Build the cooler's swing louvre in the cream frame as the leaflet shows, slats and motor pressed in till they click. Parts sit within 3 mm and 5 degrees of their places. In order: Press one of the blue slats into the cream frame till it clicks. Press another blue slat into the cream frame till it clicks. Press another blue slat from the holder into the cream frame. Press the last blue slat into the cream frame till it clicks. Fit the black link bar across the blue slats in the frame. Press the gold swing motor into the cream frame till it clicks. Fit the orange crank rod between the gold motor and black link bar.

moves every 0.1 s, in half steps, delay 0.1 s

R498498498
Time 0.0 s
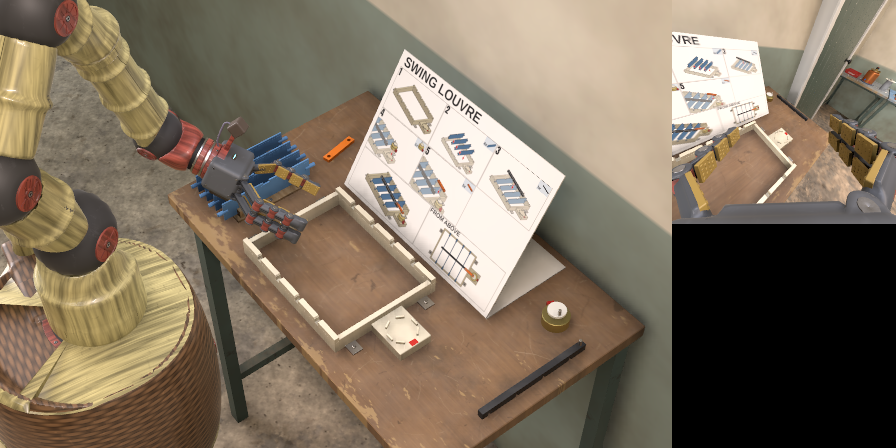C548 R479828552587540472484468407132e399706530

B497496500
B491488500
R499496492 B483477500
B477470500
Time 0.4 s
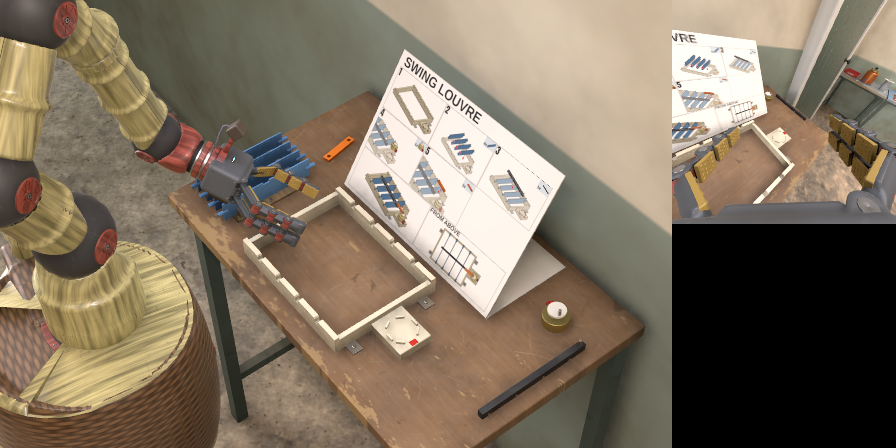C548 R478828549587540471484467407132e398706527

B476468501
B479471501
B485480500
hold
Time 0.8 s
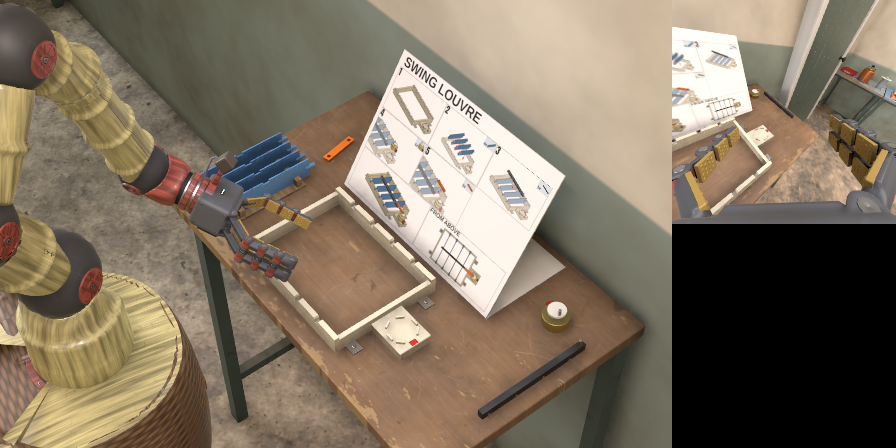C548 R476827532587540472485468407132e396706511

hold
hold
hold
hold
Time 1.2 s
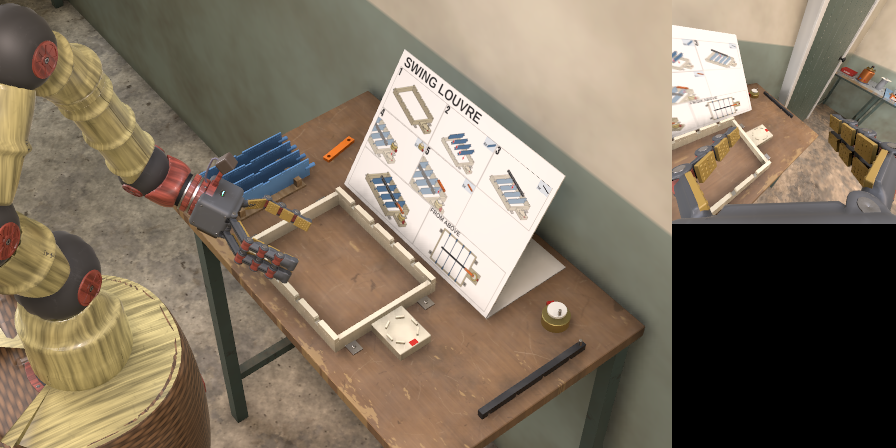C548 R476828532587540472485467407132e396706510

R499496494502502500460
R499494506502506504460
R502490522503514508460
R505484535507524513500
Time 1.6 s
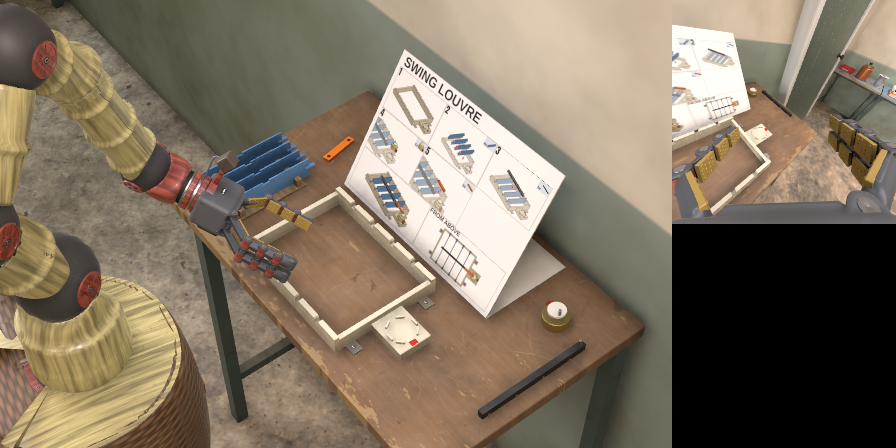C548 R476828532586541470483468407131e396706510

R504482543508530517460
R501480546510532519460
R499480546512534519460
R500480544512534517460
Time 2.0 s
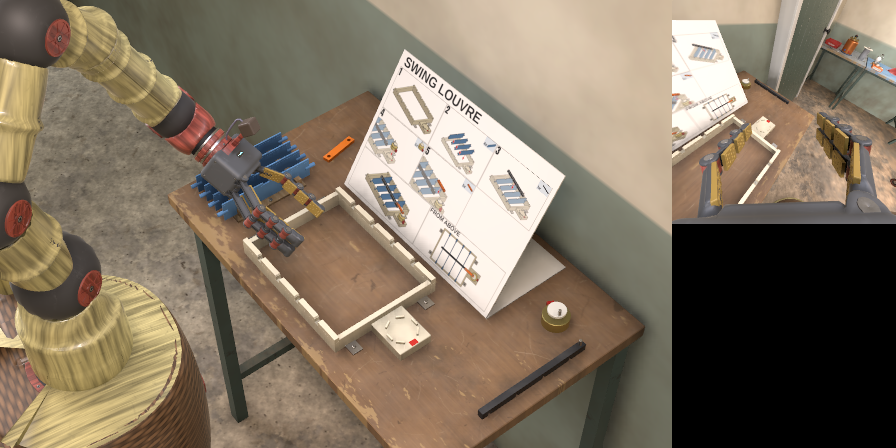C548 R476824542571554455465470411098e399703516

R500482542512534517460
R498482542515534516460
R498482544517532514460
R496482542517532514460
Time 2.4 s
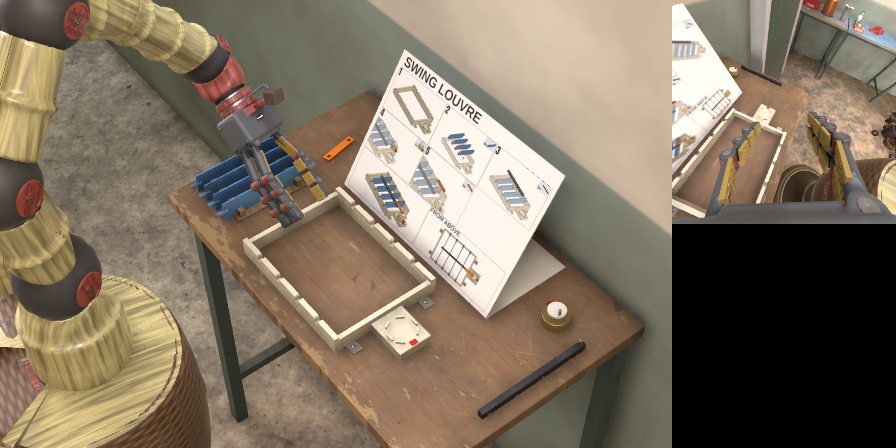C548 R476821553550566445447473420071e404702523

R496482540517534514460
R496484540517534512462
R494484540517534512500
R492484539519532510500
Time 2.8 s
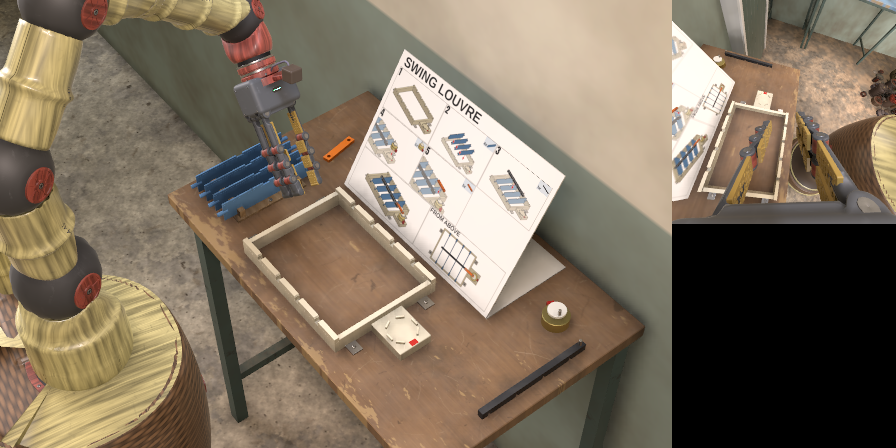C548 R475818562529577443430477432036e409702528

R492484537521532508500
R490486535519534508500
R490486537519534508500
R490488537521534506500
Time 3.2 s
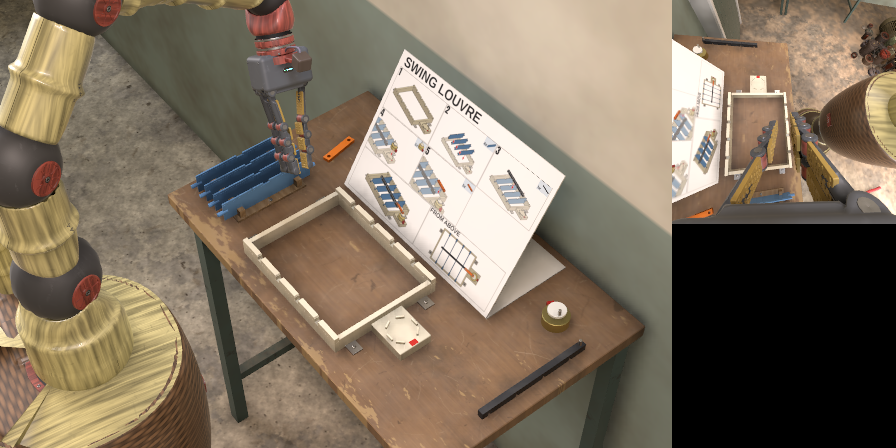C548 R474816570513585449418480446020e413702531

R488486535522534504500
R487486533522534504500
R486486535522534504500
R486488535522534502500
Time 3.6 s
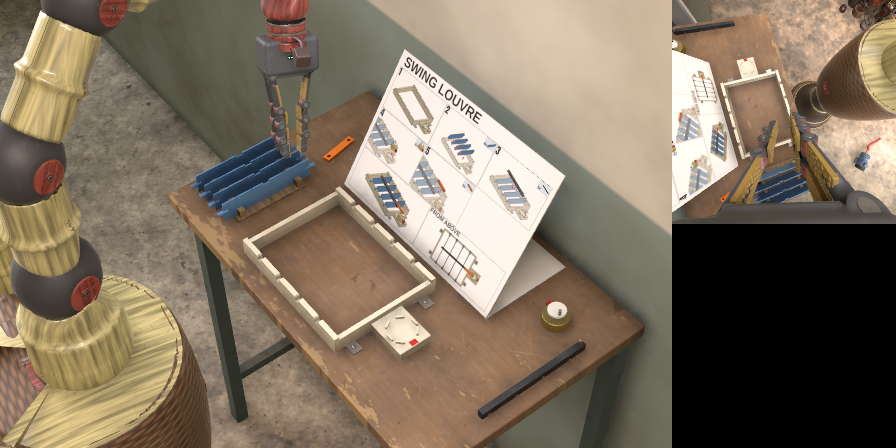C548 R471813580497593463407484468020e415702531

R487488533522534500500
R485488533522534498500
R483488530522534498500
R483488530522532496500
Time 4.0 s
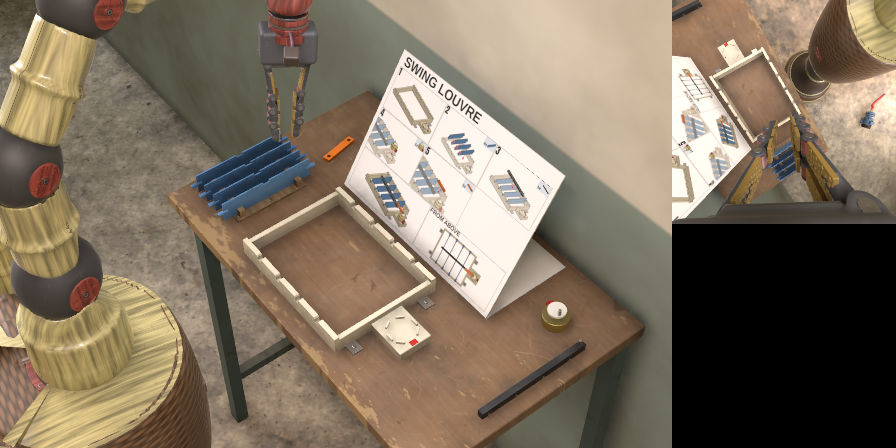C548 R468811588490597479401487490020e414701528

R485490529521532496500
R483490528521534494500
R481492528521534494500
R481490528521534492500
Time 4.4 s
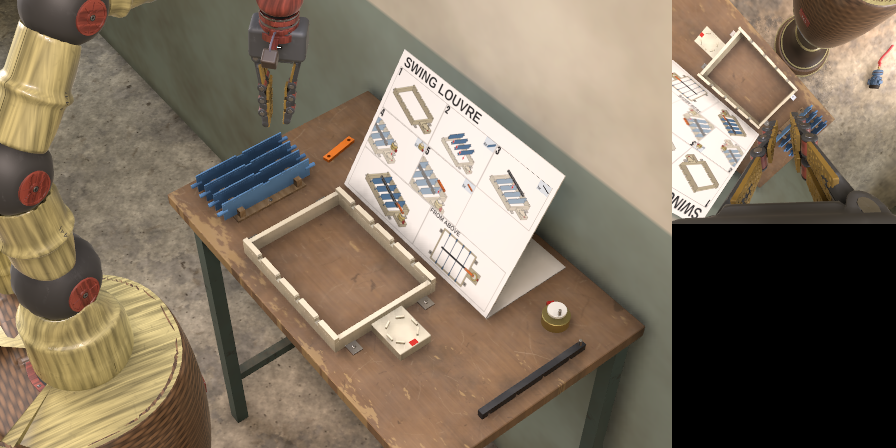C548 R465810594490599494401490511020e411699523

R479490526521534492500
R479490526519534490500
R477490524519534490500
R477492524519534490500
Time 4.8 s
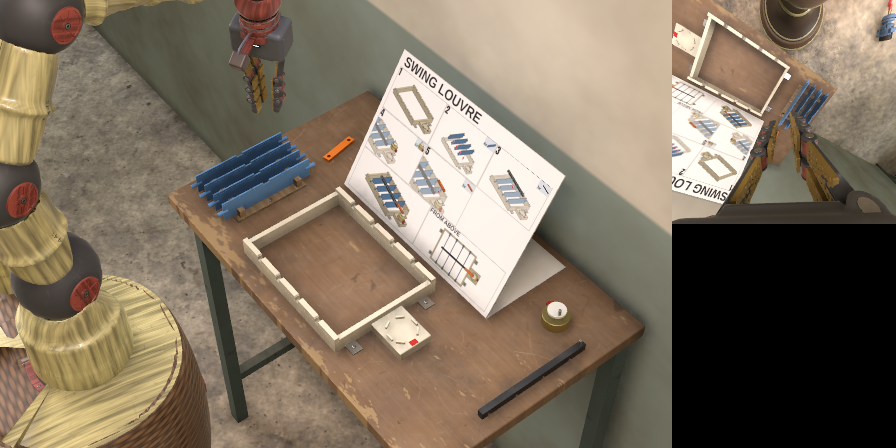C548 R461809601499599512407494537020e404697516

R477492524517532488500
R476492522516532485500
R476494520516534485500
R474494519516534485500
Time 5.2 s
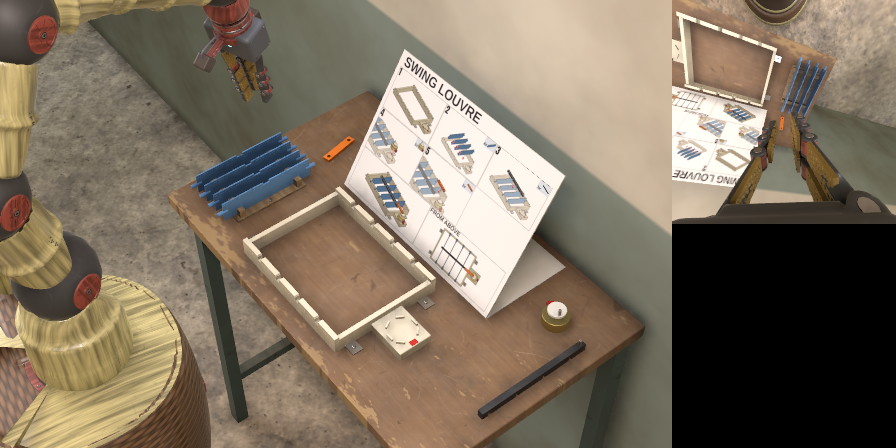C548 R456808606513597522419497558020e398696510

R474494517516534485500
R474494515514532485500
R479494512509528487500
R483494508507520491500
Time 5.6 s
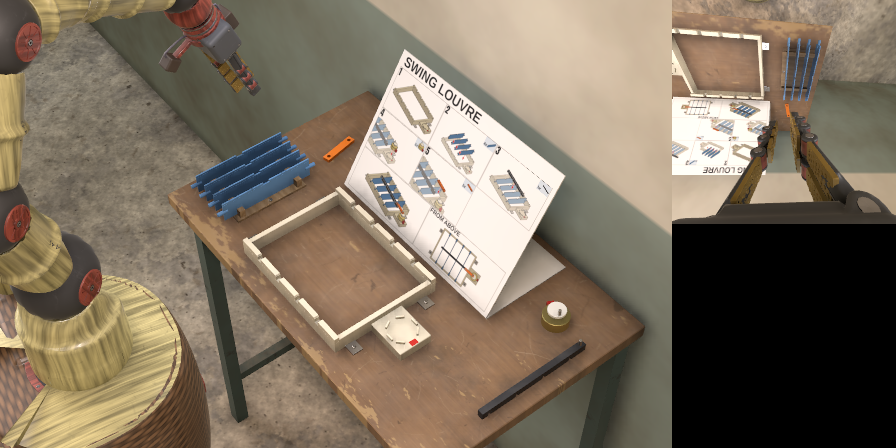C548 R451808611530592526435499576020e394697506

R489496505505512494500
R494498499502506496500
hold
hold
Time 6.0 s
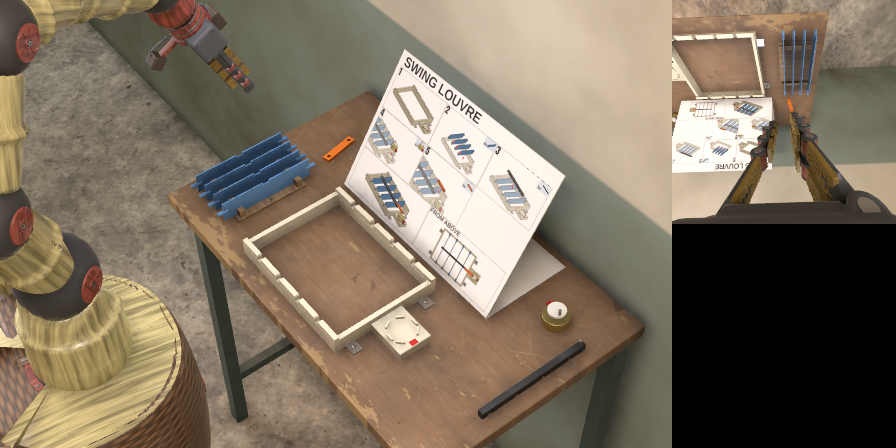C548 R449807612536590526441500581020e393697505

hold
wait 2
R499494494
hold
hold
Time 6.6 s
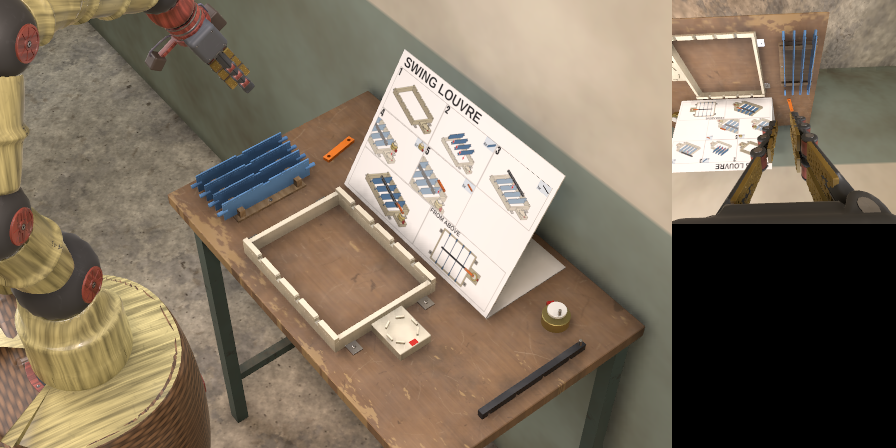C548 R449807612536590526441500581020e393697505

hold
hold
R498502496e502508504
R498510496e502518502
R498522496e502530502
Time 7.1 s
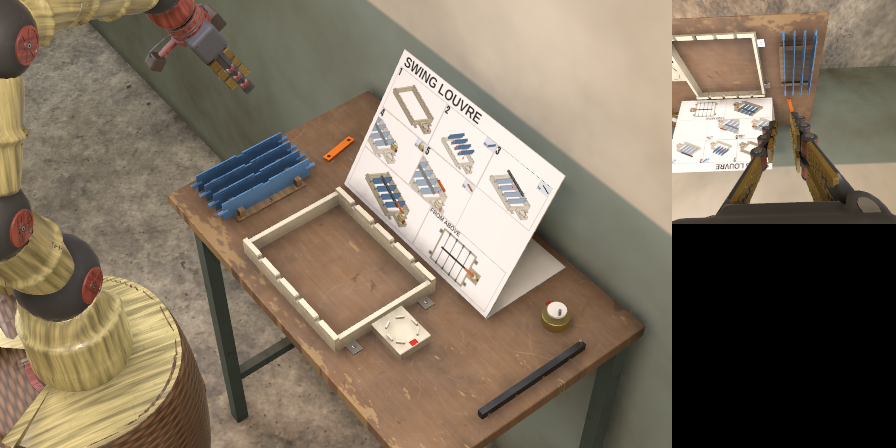C548 R449808611536590526441500581020e392698505

R500532498e502540504
R500544498e502548504
R498552496e501552506
R498558496e503552508
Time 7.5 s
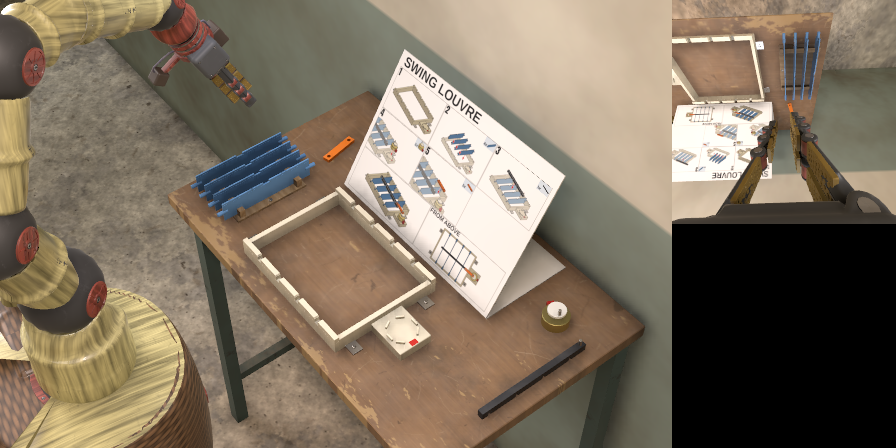C548 R449817611536590526441500581020e392706505

R498550496e503548508
R500542498e501544506
R500538498e502544504
R498540498e502546504
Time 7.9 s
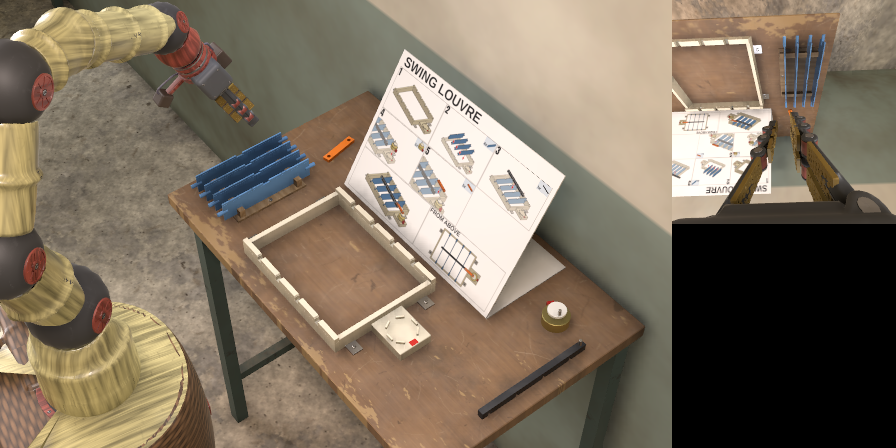C548 R449828611536590526441500581020e393716505

R498540498e502546504
R498538498e502544504
R500538496e502542504
R500536496e502542504
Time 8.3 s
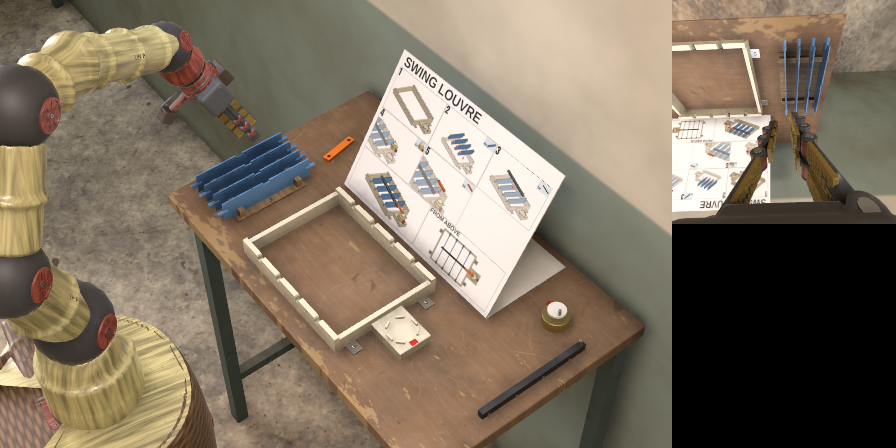C548 R449837611536590526441500581020e393726505

R498538496e502542504
R498538498e502542504
R498538498e502542504
R500538498e502542504
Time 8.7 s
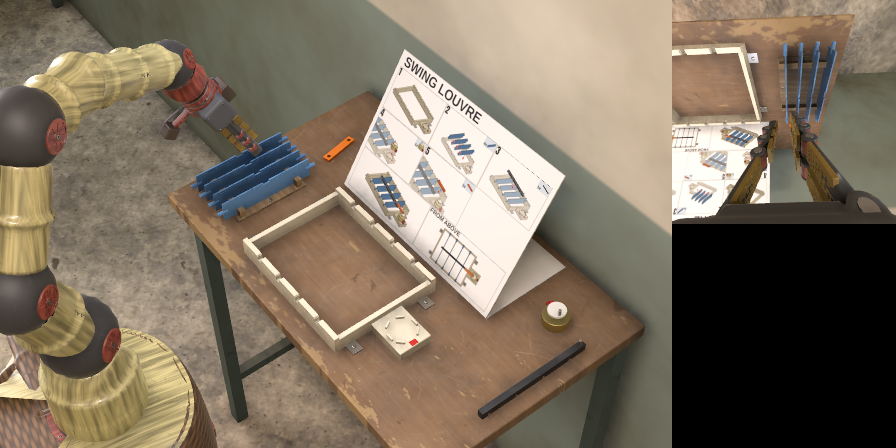C548 R449846611536590526441500581020e393734505

R500534498e502542502
R498526498e500540500
R498514496e500526500
hold
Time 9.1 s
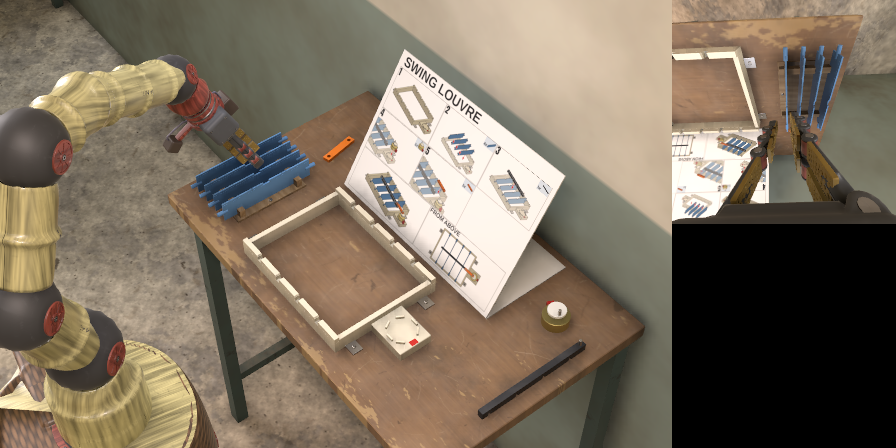C548 R449853611536590526441500581020e392743505

R500496498
hold
hold
hold
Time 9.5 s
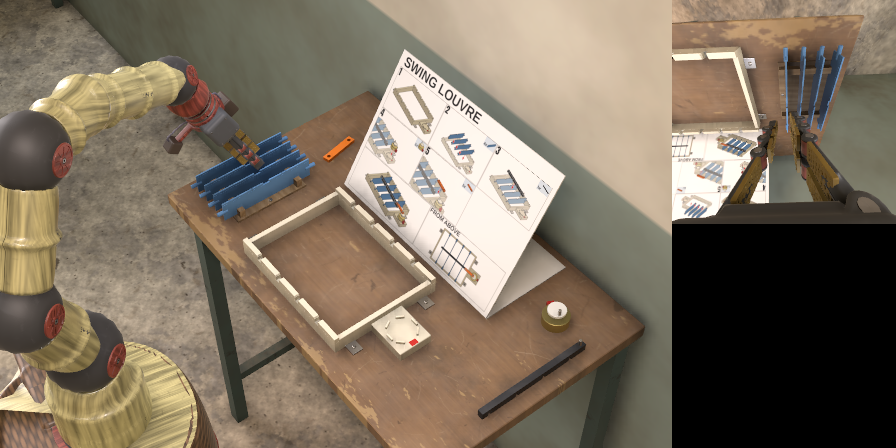C548 R449853611536590526441500581020e392744505

R498510500
R496526502500502502500
R497548506
R501562510500500502500
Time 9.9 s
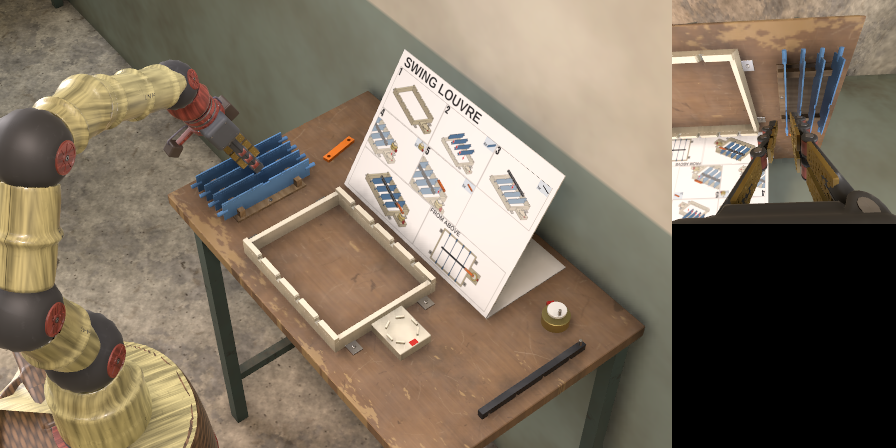C548 R449856612536590526442500581020e393745506

R507564513500500502500
R511556511
R515548510
R515542510
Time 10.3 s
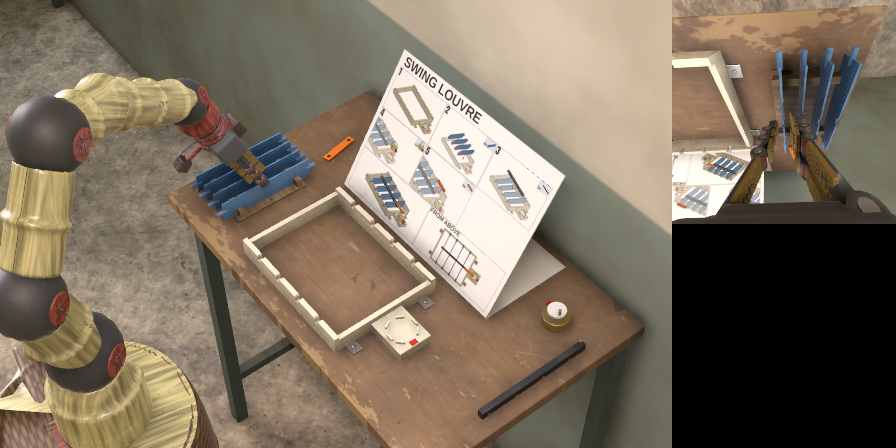C548 R450871615534591525442500582020e396748515

R513532507
R510524505500500500487
R506512503
R502504500
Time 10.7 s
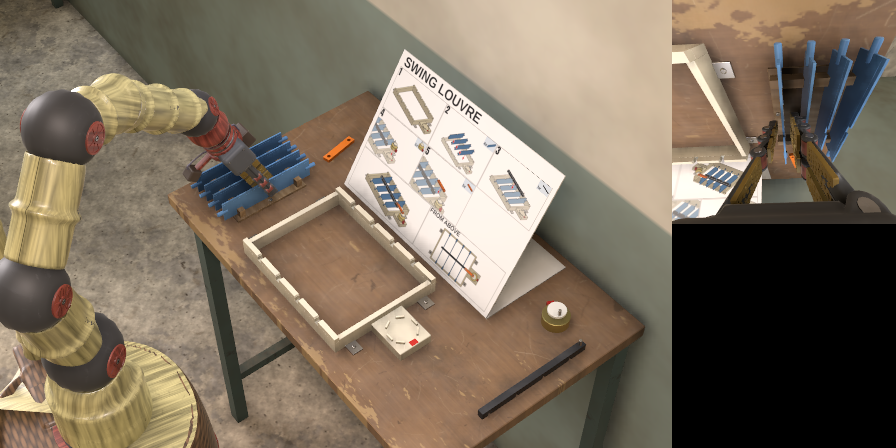C548 R453878617534591525442500582020e399751522

R500500498
hold
hold
R500496498502500500489
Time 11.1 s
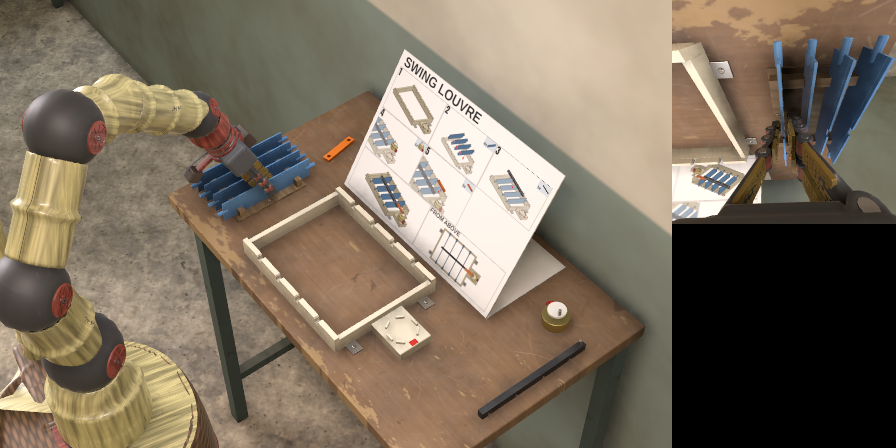C548 R453879617534591525442500582007e400751523

hold
hold
hold
hold
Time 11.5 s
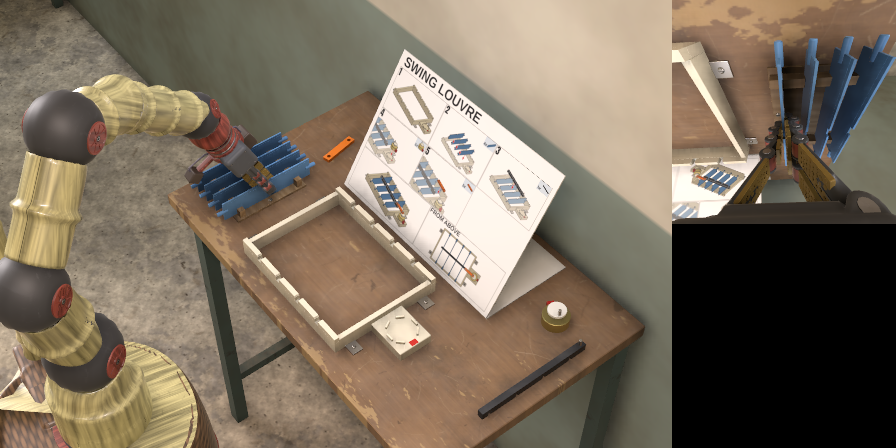C548 R454879617534590525442499582002e400751522

hold
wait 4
R498496500
hold
hold
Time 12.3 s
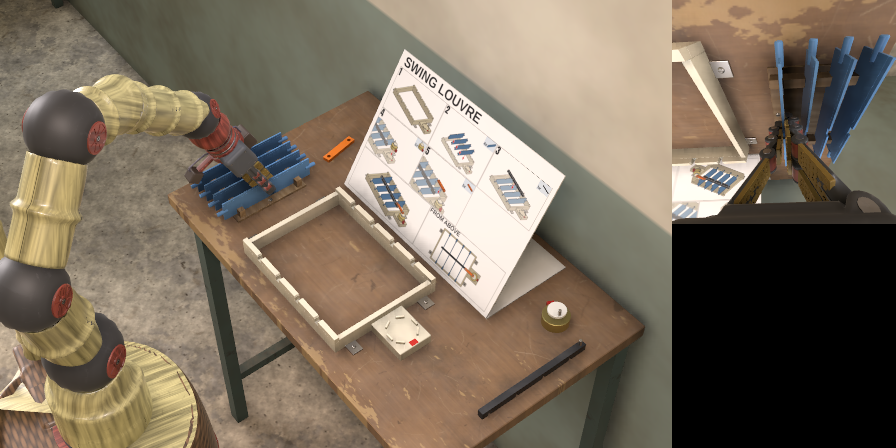C548 R454879617534590525442499581002e400751522

R500476498
R505456490
R524448460500500500500
R548458426498500500500
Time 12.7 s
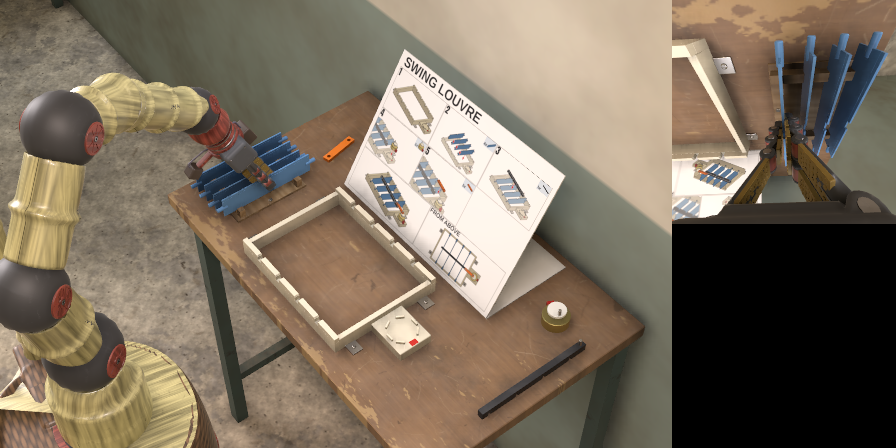C548 R454875617534590526442499581002e399750520

R564470408
R566482404496502498500
R559492413
R550496427
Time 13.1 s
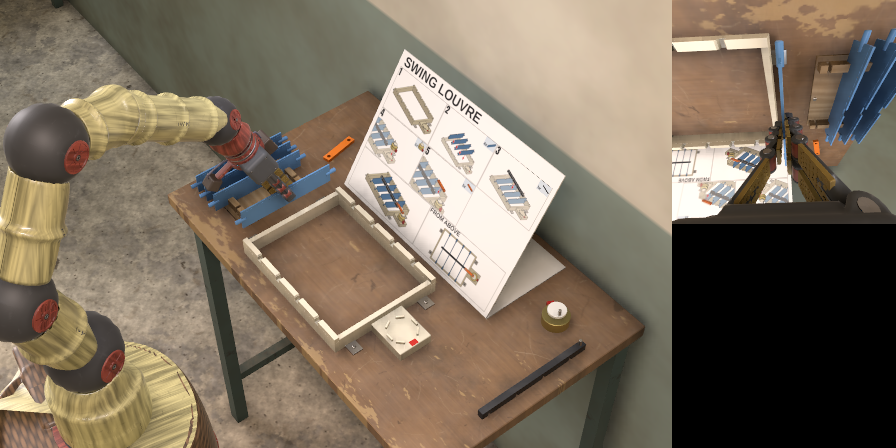C548 R466868600534590525442499581002e397746509

R535502447
R521506468
R510504485
R501500494
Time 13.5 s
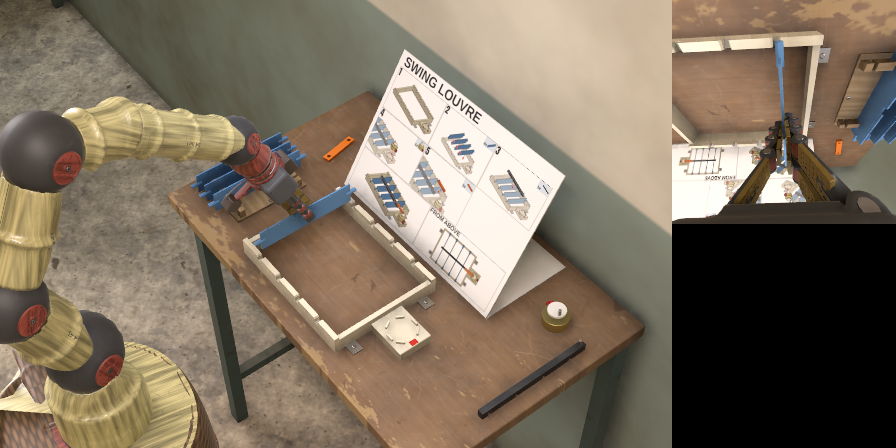C548 R474869589535590524442500582002e396745505

hold
hold
R500506498500498500500
R500516500498496500500
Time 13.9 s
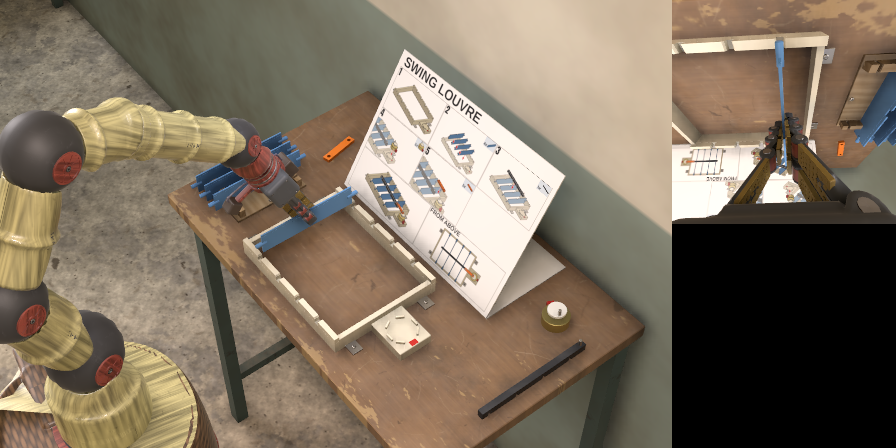C548 R474869588535590524442501582002e396745505

R500524500
R498526500
R498524498
R498522496
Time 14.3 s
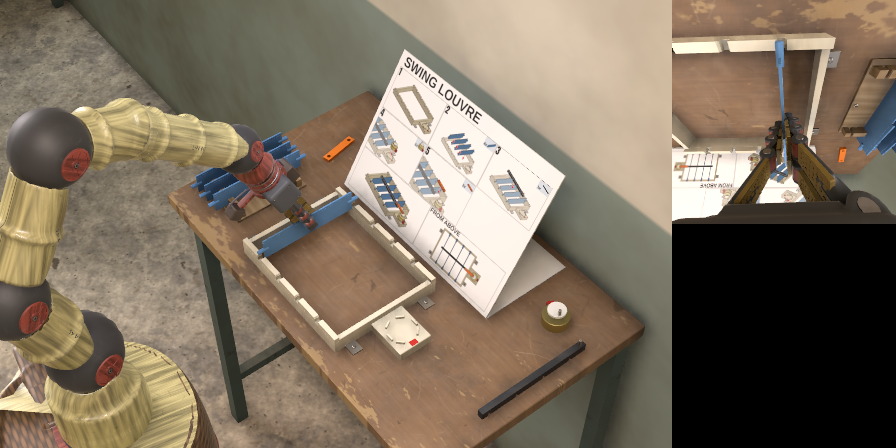C548 R474875589535591523441502581002e398746508

R500514498
R498510498
R498508498
R498510498
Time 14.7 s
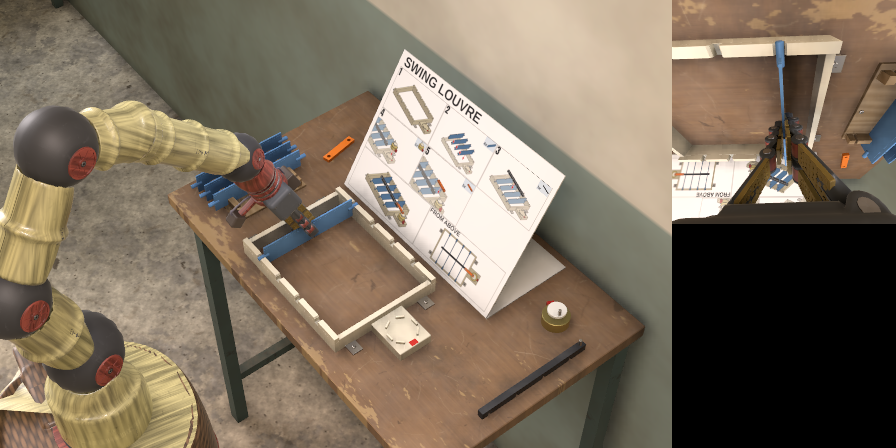C548 R474879588535591523441502581002e400747510

R498514498
R498518498
hold
hold
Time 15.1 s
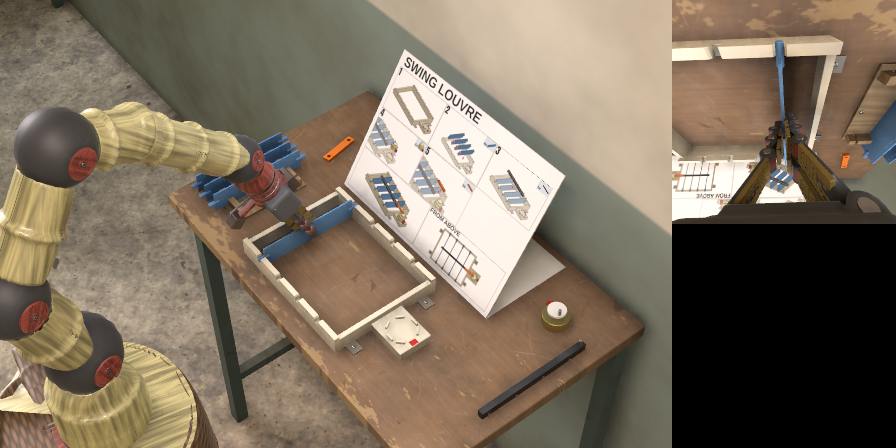C548 R474879588535590524441501581002e400748511

R498508498498500500510
R498498498498500500514
R498496498
hold
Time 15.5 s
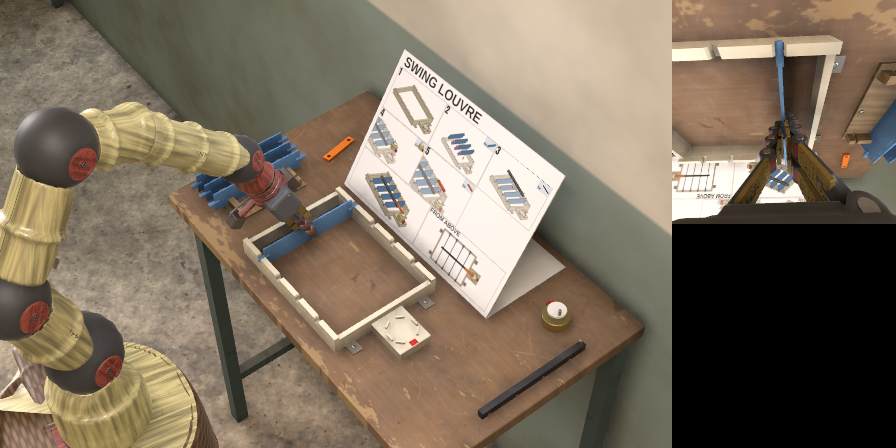C548 R474879588535591524441501581002e400748510

hold
hold
hold
R500492498
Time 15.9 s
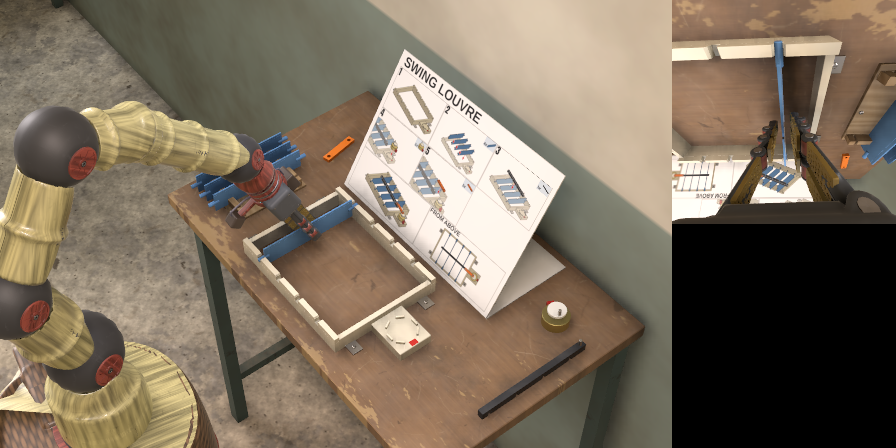C548 R474879589535591524441502581020e400747510

R500476498
R498452498
R490422501
R477404508
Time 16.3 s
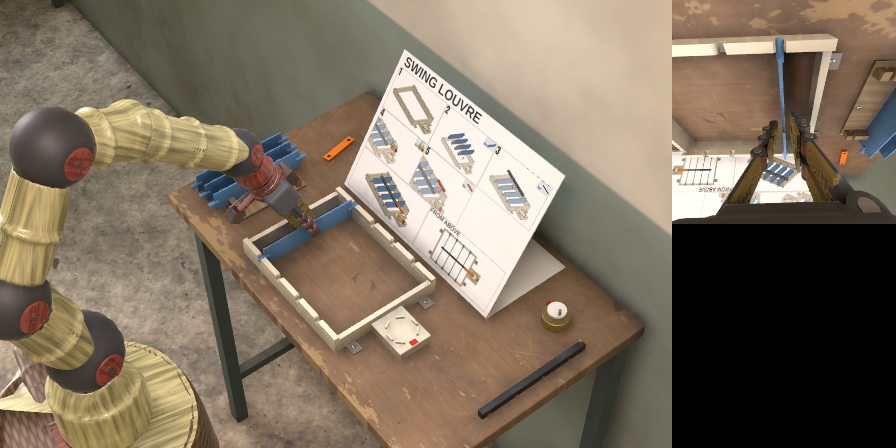C548 R474876589535591524441502581020e398746508

R449418523
R424448541
R412478559502500500500
R412492572
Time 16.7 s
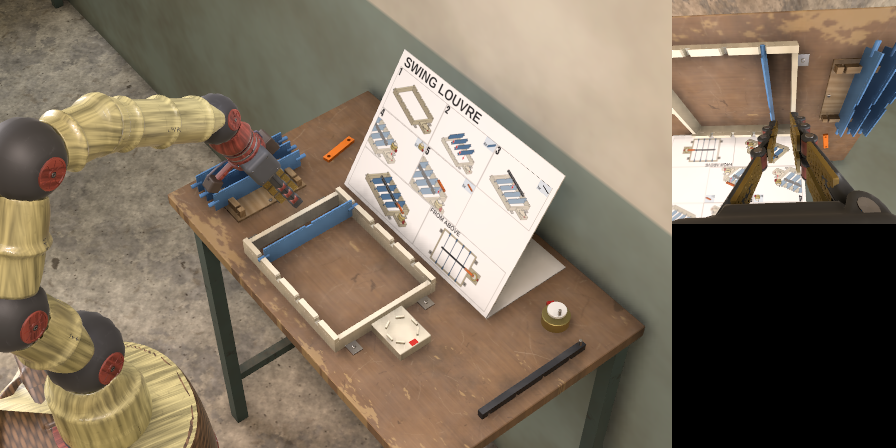C548 R464859593535590524441502581020e391743500

R421500582502500502500
R435502590
R452518582502500502500
R467532565504500502500
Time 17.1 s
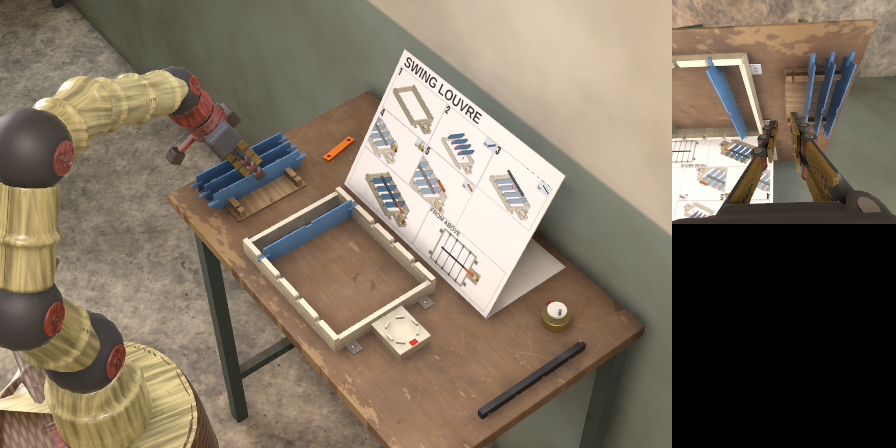C548 R448858611536590524442502581020e393744507

R482536536
R495528514
R500518500
hold
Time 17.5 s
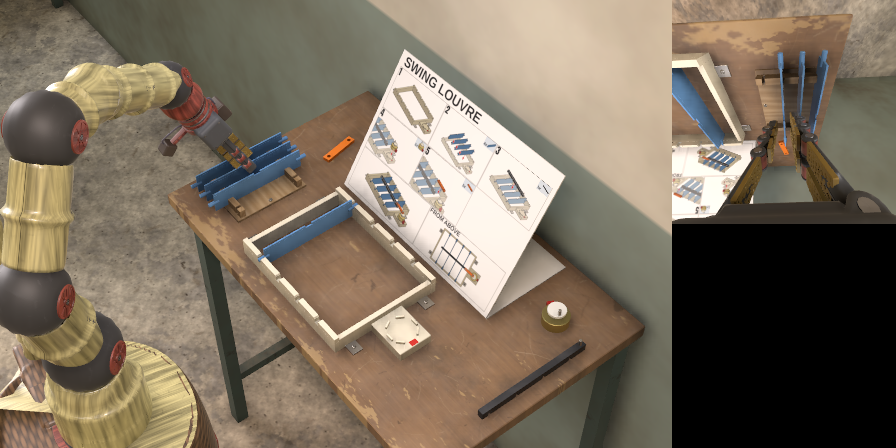C548 R444865620535590524442501581020e395747517

hold
R498496498
R500500498
R508518503
R515540510502500502500
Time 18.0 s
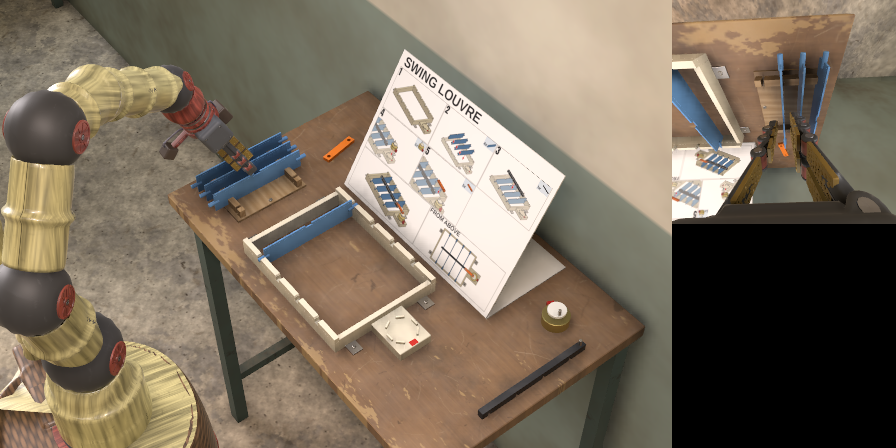C548 R444866620535590525442500581020e396747517

R519548512
R517544512502500500487
R511528507
R506516503
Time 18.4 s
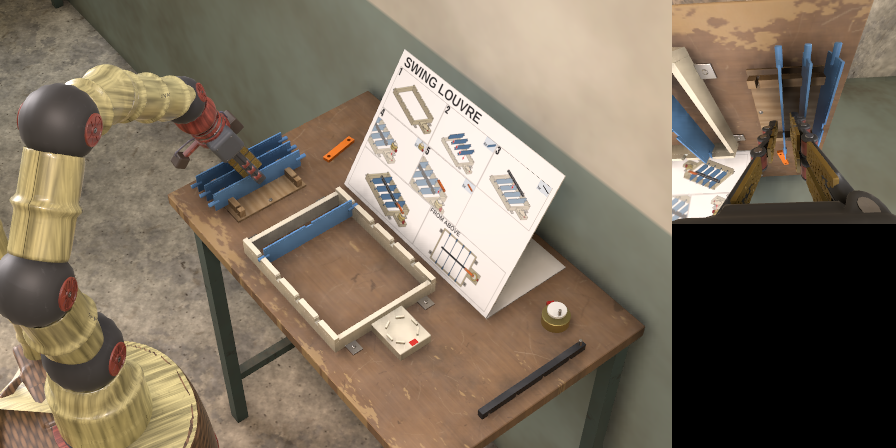C548 R447875623534591525442499581020e398750525

R502504500
R502500498
hold
R498496500500500500495
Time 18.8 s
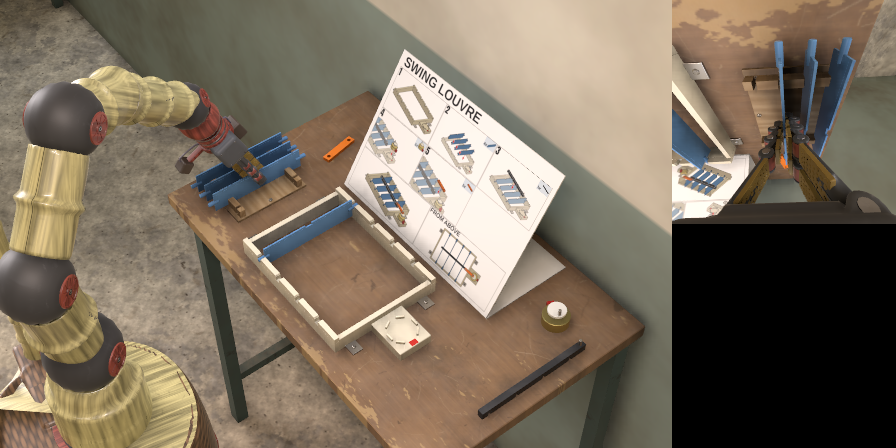C548 R449879623534590526442499581003e399751526

R498496498
hold
hold
hold
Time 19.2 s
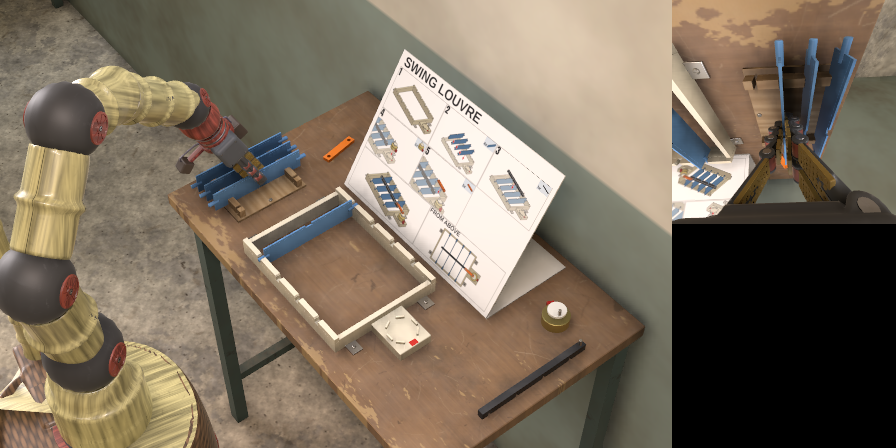C548 R449879624534590526442499581002e399751527

hold
hold
hold
R498480498
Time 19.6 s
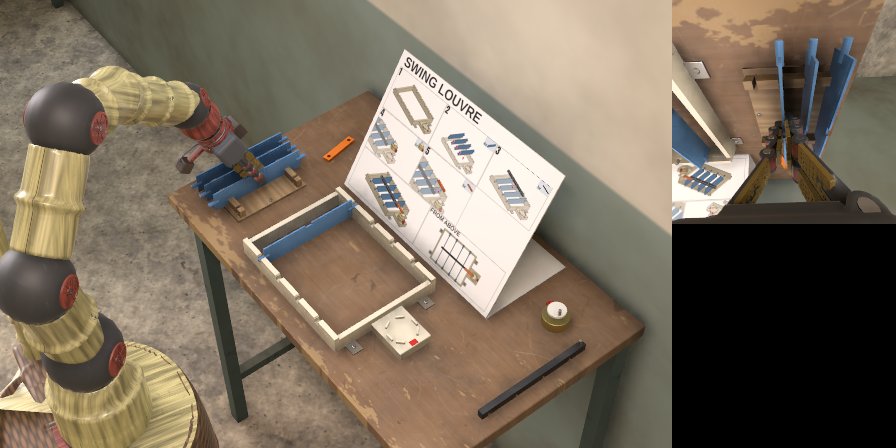C548 R449879624534590526442499581002e399751527

R501460494
R514442477
R531436453
R545446432
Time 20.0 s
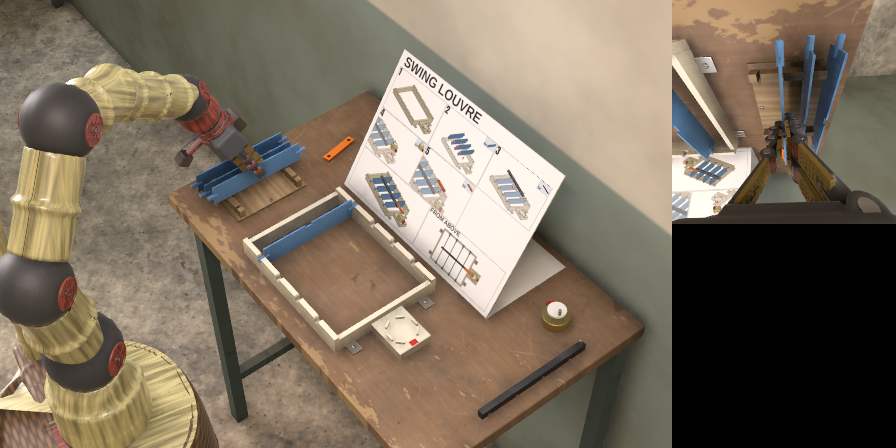C548 R449874623534590526442499581002e398749522

R554466421498500500500
R559484415
R561490416496500498500
R559494415
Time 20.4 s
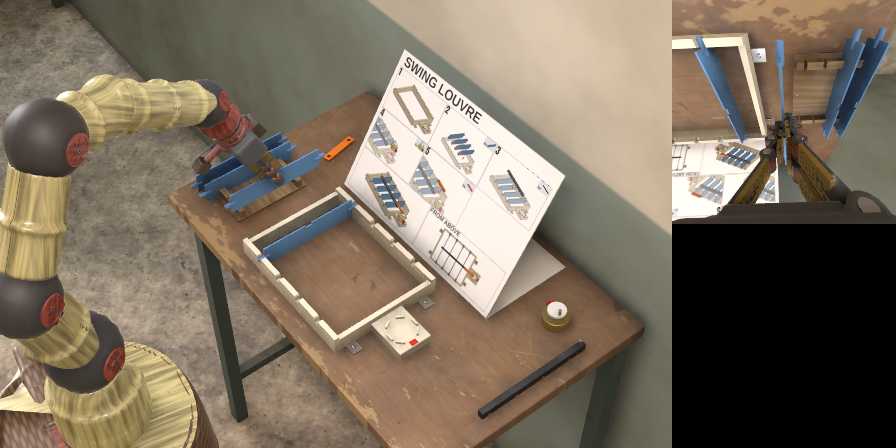C548 R461864607533591526441498581002e397745510

R559498414
R559502414498502498500
R559506417
R550510427
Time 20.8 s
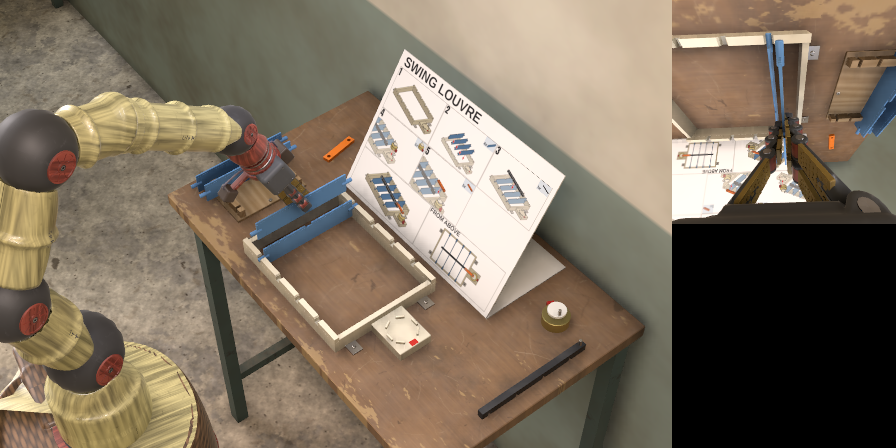C548 R472864591534590526441499581002e395743504

R540512440496500498500
R526516460
R512516481
R503510492
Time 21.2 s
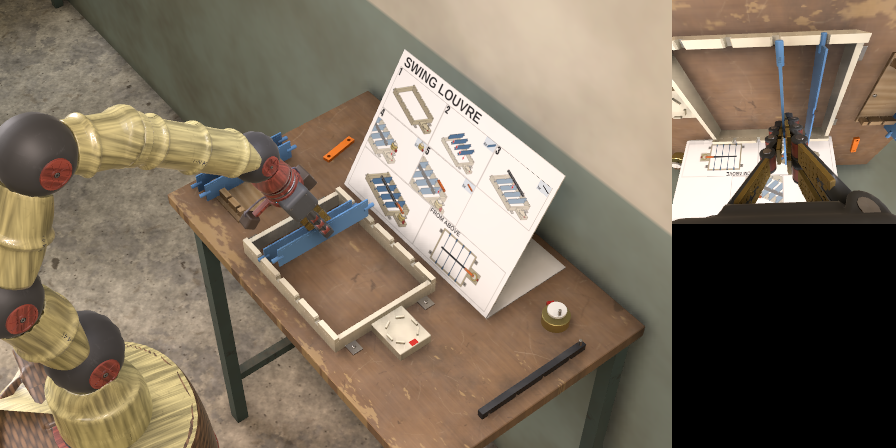C548 R482867577535591525441500581002e395743503

R500502496
hold
hold
R500506498
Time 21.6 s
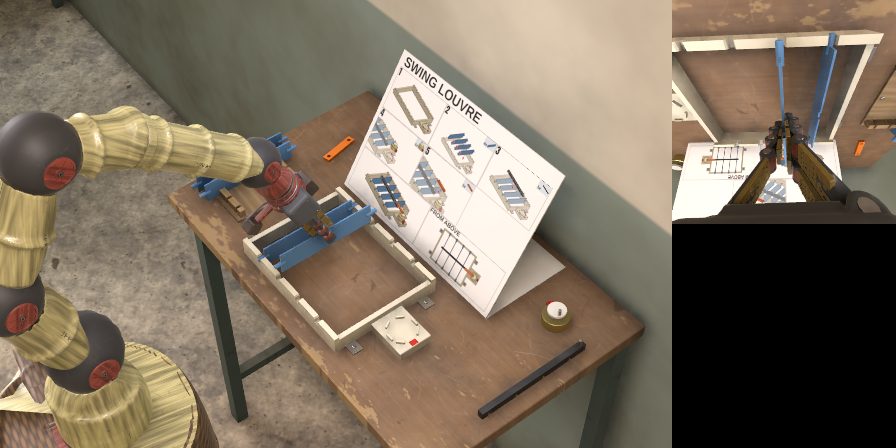C548 R483869576535591524441501581002e396743503

R500518500
R500524500
R500526498
R498524496
